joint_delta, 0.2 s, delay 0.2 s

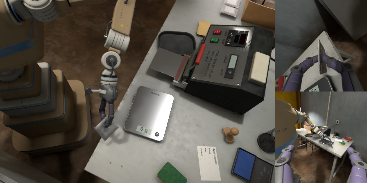R joints 37 45 -14 129 -55 31 160, 293 -83 302, -10 99 -7, 99 10 6, 126, tips 0 -74 146, 0 74 147. L joints 74 104 -110 131 0 -14 109, 375 417 85, 78 -23 -58, -62 -40 -68, 1, tips 0 9 145, 0 -8 145. Torso joints 401. Camera 620 460 798, -44 13 -89, 19 98 4

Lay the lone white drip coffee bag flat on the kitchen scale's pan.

R501500499499499500500500 L488617539533488455585499t500496499i500506498
